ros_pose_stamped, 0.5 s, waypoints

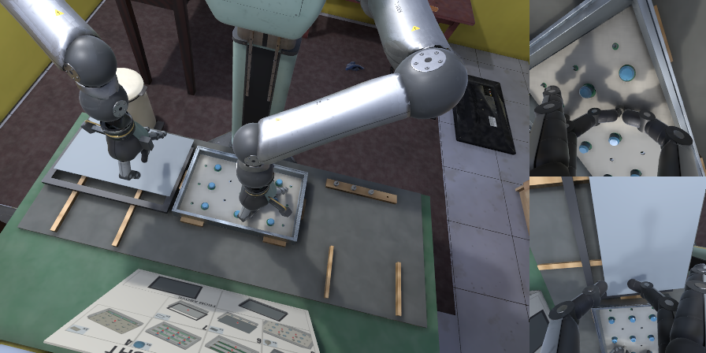R 485 -197 946, 0 0 -100, -100 0 0, 28, tips 0 -24 145, 23 101 131, 0 22 147, -23 101 131. L 483 109 868, -9 9 -99, 86 -49 -12, 5, tips 0 15 129, 23 -86 142, 0 -7 130, -23 -79 145. Base. Camera 791 115 1608, -48 -1 -88, -21 97 11
right_pose: {position: {x: 0.4846, y: -0.1972, z: 0.9462}, orientation: {x: -0.707, y: 0.707, z: 0.002, w: 0.001}}
right_gripper: {position: 0.0282}
right_thumb: {thumb_x: 0.0000, thumb_y: -0.0241, thumb_z: 0.1448}
right_index: {index_x: 0.0230, index_y: 0.1007, index_z: 0.1309}
right_middle: {middle_x: 0.0000, middle_y: 0.0218, middle_z: 0.1467}
right_ring: {ring_x: -0.0230, ring_y: 0.1007, ring_z: 0.1310}
left_pose: {position: {x: 0.4828, y: 0.1089, z: 0.8680}, orientation: {x: -0.863, y: -0.501, z: 0.015, w: 0.061}}
left_gripper: {position: 0.0047}
left_thumb: {thumb_x: 0.0000, thumb_y: 0.0150, thumb_z: 0.1295}
left_index: {index_x: 0.0230, index_y: -0.0863, index_z: 0.1418}
left_middle: {middle_x: 0.0000, middle_y: -0.0073, middle_z: 0.1301}
left_ring: {ring_x: -0.0230, ring_y: -0.0794, ring_z: 0.1448}
base: {forward: 0.0000, left: 0.0000, turn_left: 0.000}

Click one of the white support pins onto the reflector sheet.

right_pose: {position: {x: 0.4842, y: -0.1971, z: 0.9465}, orientation: {x: -0.707, y: 0.707, z: 0.001, w: 0.001}}
right_thumb: {thumb_x: 0.0000, thumb_y: -0.0242, thumb_z: 0.1451}
right_index: {index_x: 0.0230, index_y: 0.1032, index_z: 0.1285}
right_middle: {middle_x: 0.0000, middle_y: 0.0222, middle_z: 0.1468}
right_ring: {ring_x: -0.0230, ring_y: 0.1033, ring_z: 0.1284}
left_pose: {position: {x: 0.4822, y: 0.1085, z: 0.8670}, orientation: {x: -0.863, y: -0.501, z: 0.015, w: 0.061}}
left_gripper: {position: 0.0000}
left_thumb: {thumb_x: 0.0000, thumb_y: 0.0078, thumb_z: 0.1251}
left_index: {index_x: 0.0230, index_y: -0.0884, index_z: 0.1403}
left_middle: {middle_x: 0.0000, middle_y: 0.0035, middle_z: 0.1243}
left_ring: {ring_x: -0.0230, ring_y: -0.0790, ring_z: 0.1450}
base: {forward: 0.0001, left: 0.0000, turn_left: 0.000}
